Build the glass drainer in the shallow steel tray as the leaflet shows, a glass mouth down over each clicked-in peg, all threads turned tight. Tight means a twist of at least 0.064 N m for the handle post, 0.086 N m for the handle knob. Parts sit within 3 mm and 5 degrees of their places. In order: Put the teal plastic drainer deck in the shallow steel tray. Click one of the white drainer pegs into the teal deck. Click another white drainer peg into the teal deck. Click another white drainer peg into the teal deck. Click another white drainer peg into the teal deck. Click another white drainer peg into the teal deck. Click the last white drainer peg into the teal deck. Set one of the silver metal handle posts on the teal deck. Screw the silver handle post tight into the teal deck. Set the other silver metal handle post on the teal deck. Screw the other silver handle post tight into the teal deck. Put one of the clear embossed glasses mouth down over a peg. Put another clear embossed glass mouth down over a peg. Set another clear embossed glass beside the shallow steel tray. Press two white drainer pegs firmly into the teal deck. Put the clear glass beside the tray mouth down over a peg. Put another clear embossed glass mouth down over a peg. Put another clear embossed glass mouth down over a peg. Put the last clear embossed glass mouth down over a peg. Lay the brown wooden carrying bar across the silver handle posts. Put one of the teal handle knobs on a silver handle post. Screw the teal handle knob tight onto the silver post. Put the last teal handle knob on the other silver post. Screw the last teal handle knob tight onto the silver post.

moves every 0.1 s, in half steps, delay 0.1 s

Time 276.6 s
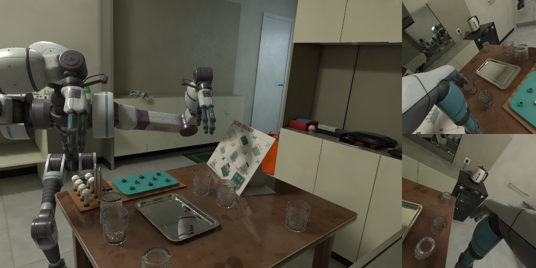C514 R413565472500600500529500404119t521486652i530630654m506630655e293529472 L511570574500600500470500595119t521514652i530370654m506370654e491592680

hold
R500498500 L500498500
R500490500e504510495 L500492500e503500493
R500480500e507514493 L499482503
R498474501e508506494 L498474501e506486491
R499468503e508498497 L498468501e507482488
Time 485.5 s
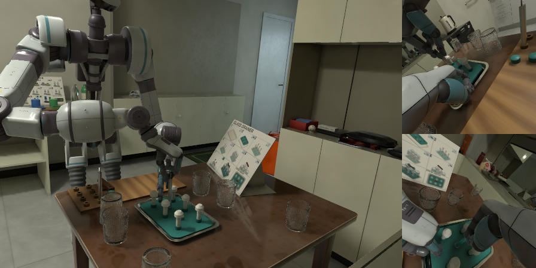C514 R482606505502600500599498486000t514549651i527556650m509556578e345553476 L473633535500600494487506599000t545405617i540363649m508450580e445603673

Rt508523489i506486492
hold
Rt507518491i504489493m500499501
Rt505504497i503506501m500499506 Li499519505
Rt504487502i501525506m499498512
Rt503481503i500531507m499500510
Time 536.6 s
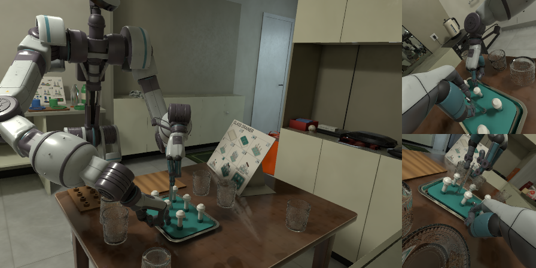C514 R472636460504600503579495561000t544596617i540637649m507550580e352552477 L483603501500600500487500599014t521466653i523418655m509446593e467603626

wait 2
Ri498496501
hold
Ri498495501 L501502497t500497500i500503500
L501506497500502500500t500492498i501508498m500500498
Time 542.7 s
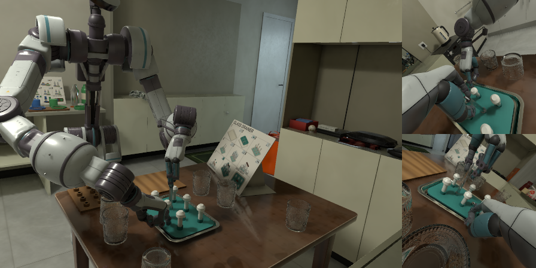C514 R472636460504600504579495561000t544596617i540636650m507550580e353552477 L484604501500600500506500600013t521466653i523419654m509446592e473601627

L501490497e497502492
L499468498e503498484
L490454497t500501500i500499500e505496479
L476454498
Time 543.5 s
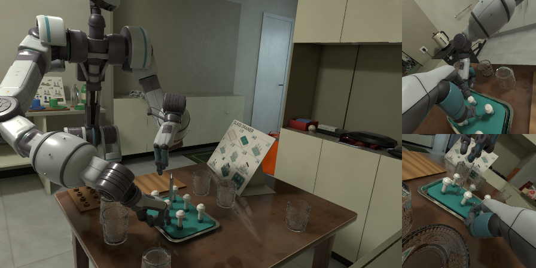C514 R472636460504600504579495561000t544596617i540636650m507550580e353552477 L468592503500600500506500600015t521467653i523418654m509445592e469602622

L398490506
L398490506
L396490507e484504491
L396490505e490502489
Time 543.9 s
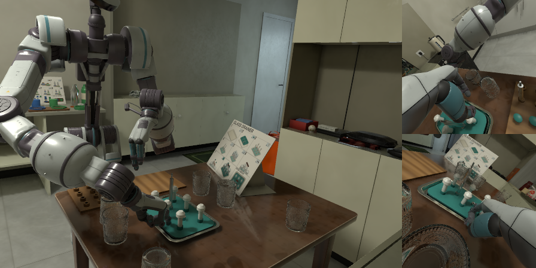C514 R472636460504600504579495561000t544596617i540636650m507550580e353552477 L445590505501600500506500600015t521467653i523418654m509445592e461605621

L398490506e494500483
L396490507501498502500e503496478
L402492505e520490474
L415496505e505494473
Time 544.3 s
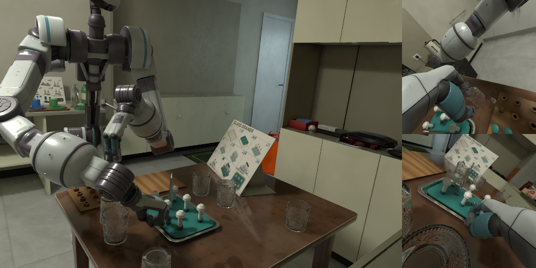C514 R472636460504600504579495561000t544596617i540636650m507550580e353552477 L423587507501600499504501600015t521467653i523418654m509445592e462604616

L438508505e485504488
L466524501
L489528500
L501516497
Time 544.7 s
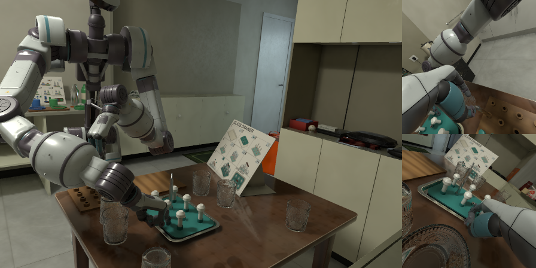C514 R472636460504600504579495561000t544596617i540636650m507550580e352552477 L414591508500600500505500600015t521467653i523418654m509445592e460605616

Ri497491502 L504506499
hold
hold
Ri497491503
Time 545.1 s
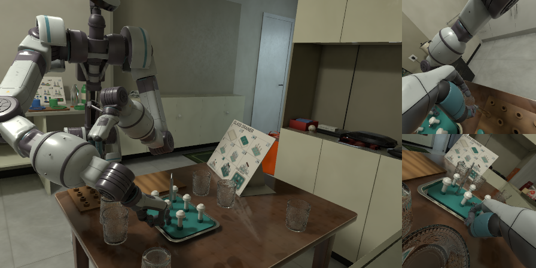C514 R472636460504600504579495561000t544596617i540636649m507550580e353552477 L414591508500600500505500600015t521467653i523418654m509445592e460605617

Ri497490503 L501506497
Ri497489504 L503522501
L505540502
L505546502
Ri497490504 L503546501
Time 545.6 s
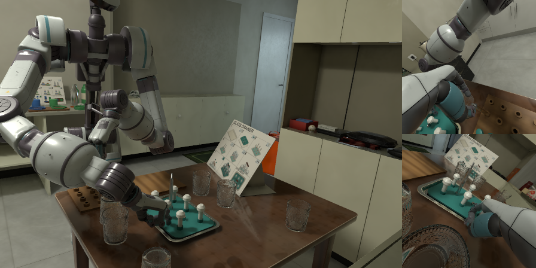C514 R472636460504600504579495561000t544596617i540636649m507550580e353552477 L414597509500600500505500600015t521467653i523418654m509445592e460605622

L503542501
Ri497491504 L502536499
L501520497
Ri497491503
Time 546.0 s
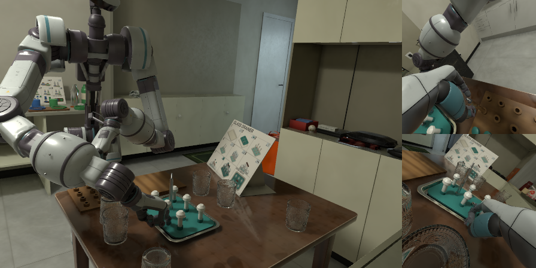C514 R472635460504600504579495561000t544596617i540636650m507550580e352552477 L414605509500600500505500600015t521467653i523418654m509445592e460606626

Ri497492503 L504502499
Lt500499500
Lt500496500i500504500
Ri498492502
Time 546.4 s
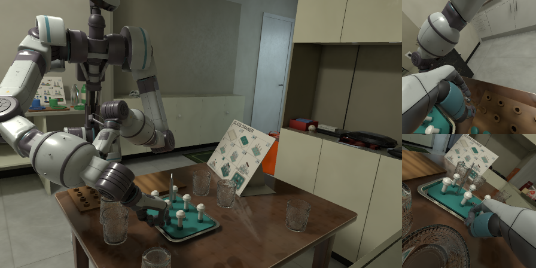C514 R472635460504600504579495561000t544596617i540636650m507550580e352552477 L414605509500600500505500600014t521466653i523418654m509445592e460606627

Ri498493502 Lt500496500
Lt500497500i500504500
Ri498492503 Lt500497500
Lt500497500i501504500
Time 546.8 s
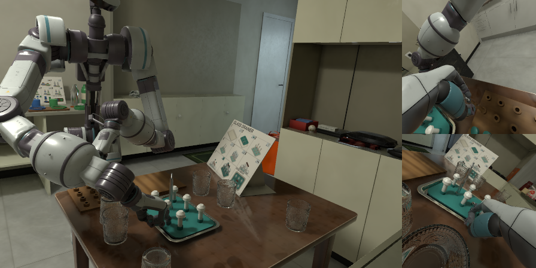C514 R472636460504600504579495561000t544596617i540636650m507550580e352552477 L414605509500600500505500600007t522462653i523423655m509445592e460606627

Lt500497500i501504500
Lt500497500i501504500
Lt500497500i500504500
Lt500499500i500501500
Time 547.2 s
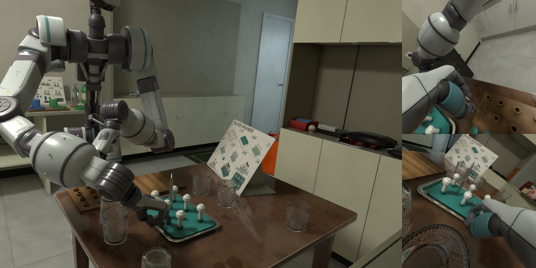C514 R472636460504600504579495561000t544596617i540636650m507550580e352552477 L414605509500600500505500600002t522458653i524427655m509445592e460606627

Lt500498499i500503499
Ri497491502 L501502497t500494498i501506498m500500497
Lt501490497i502509497m500501496
Li501508497
